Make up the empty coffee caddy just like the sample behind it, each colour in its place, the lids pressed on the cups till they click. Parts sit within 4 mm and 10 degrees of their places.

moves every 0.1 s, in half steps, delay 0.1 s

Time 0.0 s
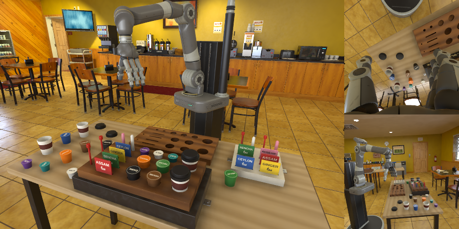C521 R446550501500600500563500422152t500408676i530590678m500590678r470590678e518468567

hold
R500496500
R500488500e500488500
R500476500e500474500
R500466500e500462500
R500456500e500458500
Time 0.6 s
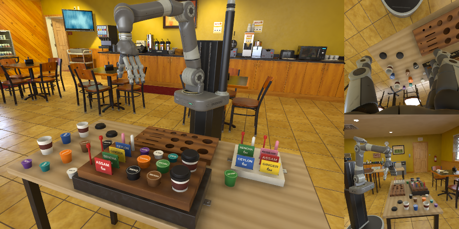C521 R446546501500600500563500422152t500408676i530590678m500590678r470590678e518465567

R500448500e500458500
R500450500e500460500
R500456500e500460500
R500460500e500460500
R500462500e500460500
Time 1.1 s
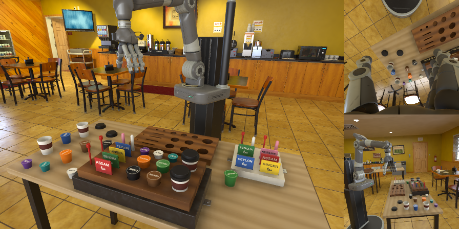C521 R446533501500600500563500422152t500408676i530590678m500590678r470590678e518454567

R501462502e500460500
R500460500e500460500
R500462500e500460500
R500462500e500460500
R500462500e500460500
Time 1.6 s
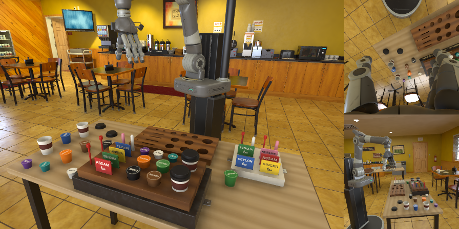C521 R446522501500600500563500422152t500408676i530590678m500590678r470590678e518443567

R500458500e500460500
R500460500e500460500
R500460500e500460500
R500462500e500460500
R500462500e500460500
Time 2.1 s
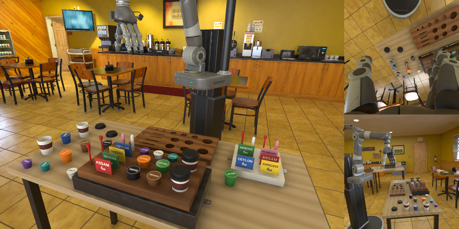C521 R446511501500600500563500422152t500408676i530590678m500590678r470590678e518432567

R500468500e500460500
R500478500e500466500
R500490500e500482500
hold
hold
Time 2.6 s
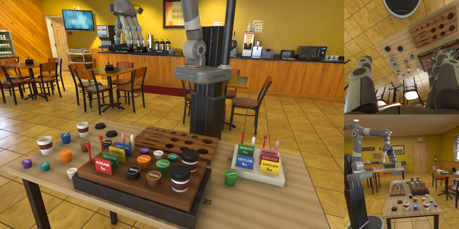C521 R446505501500600500563500422152t500408676i530590678m500590678r470590678e518423567

hold
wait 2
B507500503
B522500510
B537501517
B545501520
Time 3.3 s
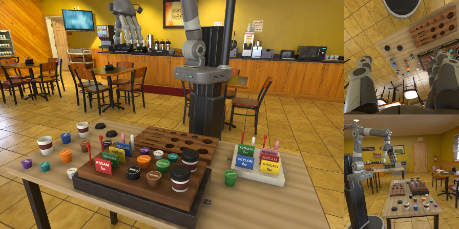C521 R444504496500600499564500424152t500408676i530590678m500590678r470590678e513423561

B543501518
B532500514
B516500508
B511500509
B518500519
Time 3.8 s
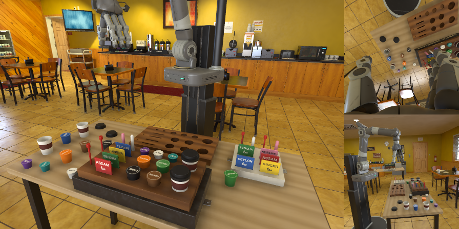C521 R435505478500600500568500427152t500408676i530590678m500590678r470590678e503423550

B528501528
B529501528
B518500516
hold
hold
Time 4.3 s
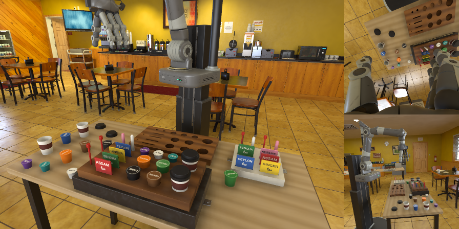C521 R435506462500600501574500433152t500408676i530590678m500590678r470590678e497423539

hold
hold
hold
hold
hold
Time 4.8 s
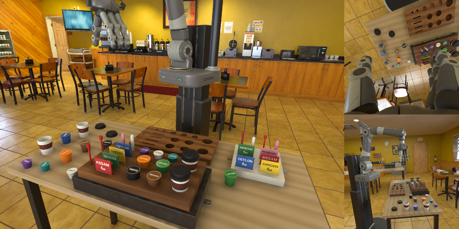C521 R435505464500600500574500432152t500408676i530590678m500590678r470590678e497423540

hold
hold
hold
E494512
E483536
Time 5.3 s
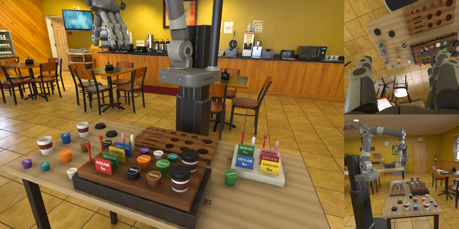C521 R435505464500600500574500432152t500408676i530590678m500590678r470590678e497423540

E470562
E464573
E470562
hold
hold
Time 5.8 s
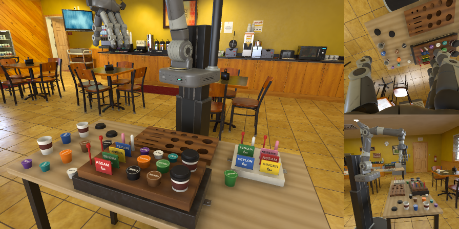C521 R435505464500600500574500432152t500408676i530590678m500590678r470590678e497423540

hold
hold
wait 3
Ri500502499r500502499
Ri500510495r500510495
Ri500520490r500520490
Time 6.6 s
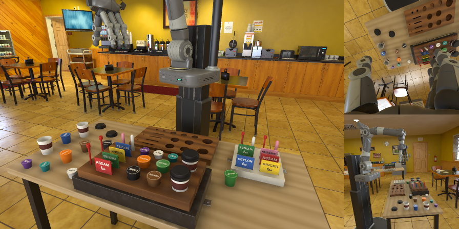C521 R435505464500600500574500432152t500408676i530591678m500590678r470591678e497423540

Ri500523487r500523487
Ri500524484r500524484
hold
Ri500510492r500510492
hold
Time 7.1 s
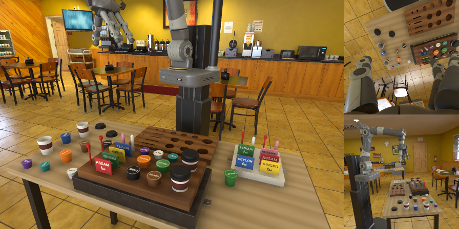C521 R435505464500600500574500432152t500407676i530622659m500590678r470622659e497423540

hold
R497508500t500508500m500493500
R493518497t500512500m500488500
R485534496t500511500m500489500
R478548493t500509499m500490499
R472558491t500507499m500489499
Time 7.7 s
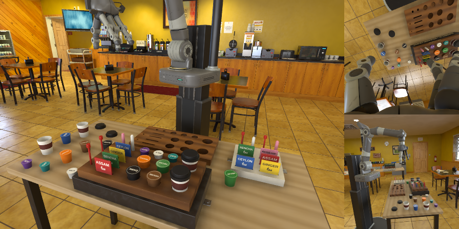C521 R433510463500600500574500432135t500419676i530625657m500578679r470625657e494424537

R466564490t500507500m500489500
R458566488t500507500m500488500
R448566485498502501500t500507500m500488500
R443564481t500508500m500488500
R440564481t500508499m500488500
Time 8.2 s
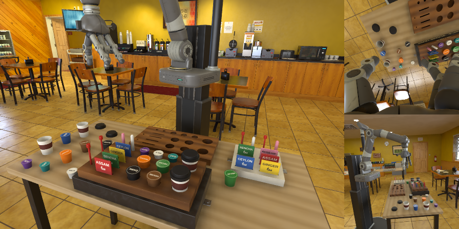C521 R423526460500600500573500432110t500428676i530625657m500562678r470625657e485428530

R439566482t500508499m500495500
R437566480t500509500m500495500
R437566480498502501500t500509500m500496500
R437566480t500510500
R437564480t500510500
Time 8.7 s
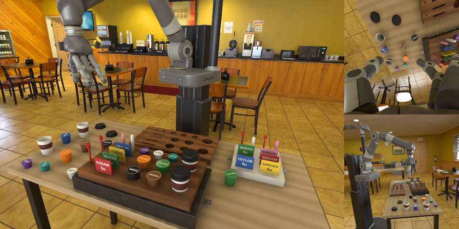C521 R406545455501600500573500431087t500440676i530625657m500550678r470625657e470439520

R437564480t500500501i500499501m500495500r500499501
R437566480t500502500i500499500m500499500r500499500
R437566480t500502500m500497500
R437564480498502501500t500506499i500498501m500494499r500498501
R437564480t500500499i500503497m500501500r500503497
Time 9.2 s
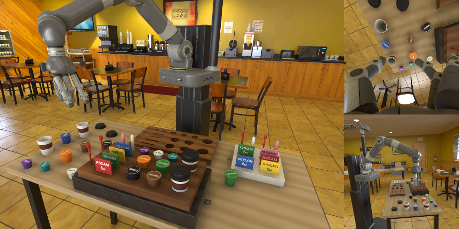C521 R389563449501600500572500431077t500446676i530621660m500547678r470621660e455454510

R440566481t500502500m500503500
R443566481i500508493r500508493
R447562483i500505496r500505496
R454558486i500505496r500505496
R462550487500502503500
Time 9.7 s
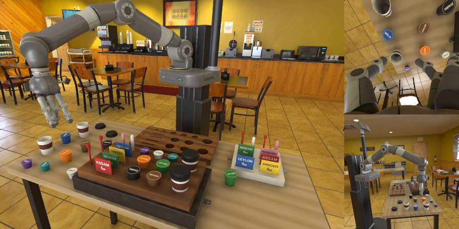C521 R373581444501600500572499430075t500449676i530623658m500547678r470623658e443476503

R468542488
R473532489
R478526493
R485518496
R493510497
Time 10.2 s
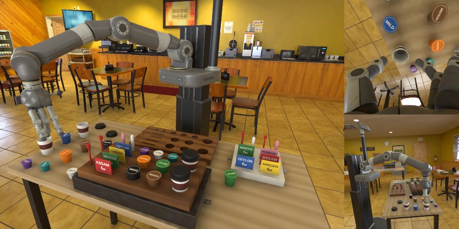C521 R365592442501600500571500430074t500450676i530623658m500547678r470623658e438493500

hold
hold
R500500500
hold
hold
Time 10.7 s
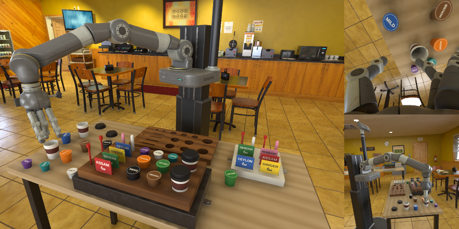C521 R364594441500600500571500430074t500450676i530623658m500547678r470623658e438495500

hold
hold
R500494500
R500488500
R503486498500502500500
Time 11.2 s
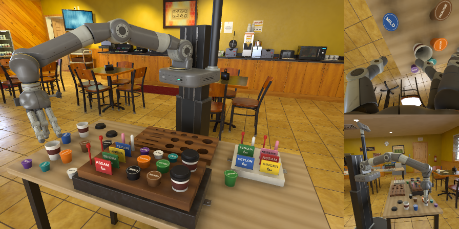C521 R364592441500600500571500430074t500450676i530623658m500547678r470623658e438494500

R511488492500506500500
R528494481500514500500
R543502470500522500500
R551508465500526500500
R551510465500526500500
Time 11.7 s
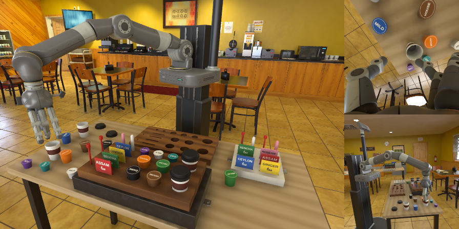C521 R371591436500600500561500421074t500450676i530623658m500547678r470623658e441490498

R538510474500520500500
R523506484500512500500
hold
R502500499
hold
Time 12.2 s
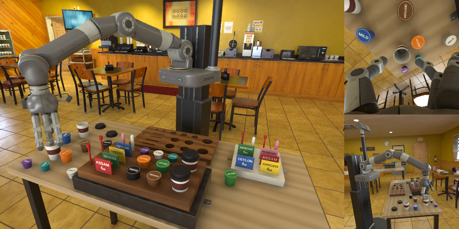C521 R378593431500600500550500414074t500450676i530623658m500548678r470623658e445487494

hold
R501518502499500498500t500504500m500496500
R503534500t500505500m500495500
R502542499t500505500m500495500
R500540497t500505500m500495500
R502534499t500505500m500495500
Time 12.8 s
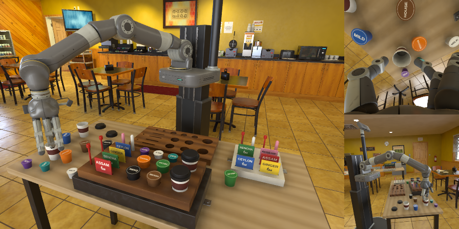C521 R378599431501600500550499414067t500453676i530623658m500544678r470623658e444491494

R500526500t500505500m500495500
R500514500t500505500m500495500
Rt500505500m500495500
Rt500505500m500495500
Rt500505500m500495500
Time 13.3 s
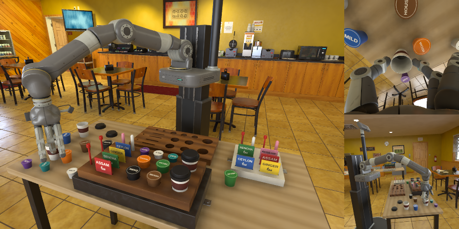C521 R378605431501600500551499414053t500460676i530623658m500537678r470623658e443495493

Rt500505500m500495500
Rt500502499i500501499m500497499r500501499
R500498500t500504499i500497502m500492498r500497502
R500488500i500494505r500494505
R500474500t500506499i500493506r500493506
R501450502i500496503r500496503
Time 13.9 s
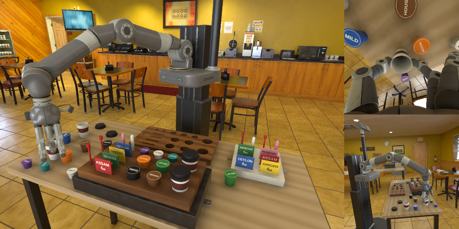C521 R378604431501600500551499414047t500463676i530617663m500534678r470617663e443494493

R504430502i500497502r500497502
R517418507t500505499
R536420516i500496502r500496502
R561438528i500496503r500496503
R581460536i500495503r500495503
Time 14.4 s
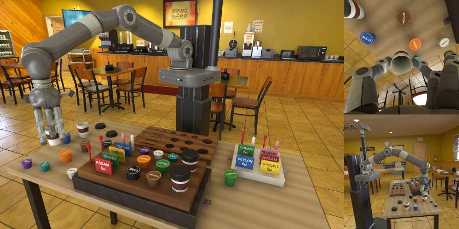C521 R384584434500600499551499414047t500463676i530610668m500534678r470610668e450472498

R602480541
R614494545i500499501r500499501
R620500543i500497501r500497501e564426521
R621500540i500498501r500498501
R621500537i500500499r500500499
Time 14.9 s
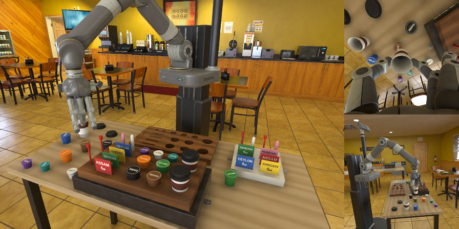C521 R410580444500600499551499414047t500463676i530607671m500534678r470607671e463453504

R623500536i500498501r500498501
R622500532
R623500526i500495502r500495502
R624500523
R624500523
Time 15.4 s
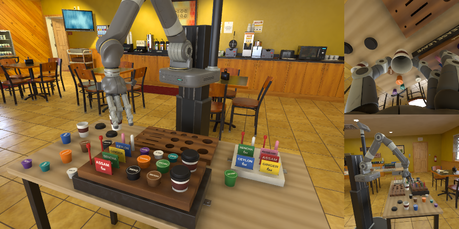C521 R444580453500600499550499414047t500463676i530602673m500534678r470602673e480439511

R624500521
R624500516
R625500511
R625500508
R625500508
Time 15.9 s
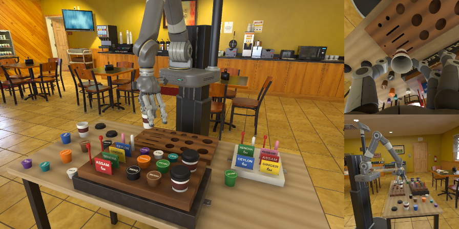C521 R478580458500600499550499414047t500463676i530600673m500534678r470600673e495432515

R625500505
R628500501
R627500497
R625504493
R622512490
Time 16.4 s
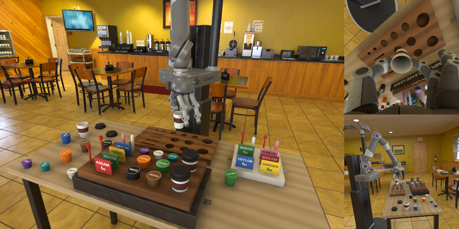C521 R513581459500600500550500414047t500463676i530600673m500534678r470600673e510430515

R610524489e551518469
R592536492e549524461
R568540492e537524462
R543538495
R522532497
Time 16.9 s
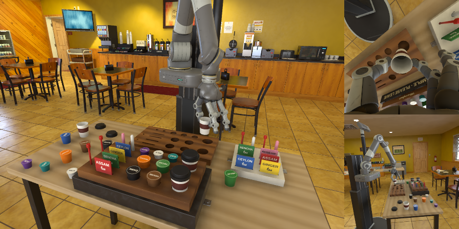C521 R540588456500600500550500414047t500463676i530600673m500534678r470600673e523435506

R507526500
R500516500
R498510501
hold
hold
